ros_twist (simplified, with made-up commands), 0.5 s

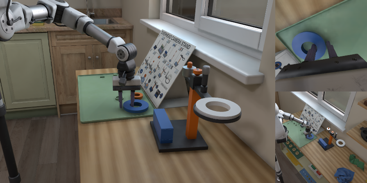R 635 180 24, 0 0 -100, -100 -5 0, 35. Base. Camera 630 -788 492, 5 92 -39, 100 -5 1

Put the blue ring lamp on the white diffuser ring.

twist: {linear: {x: 0.000, y: 0.000, z: 0.033}, angular: {x: 0.00, y: 0.00, z: 0.00}}
gripper: {position: 0.000}
cmd_vel: {linear: {x: 0.000, y: 0.000}, angular: {z: 0.000}}
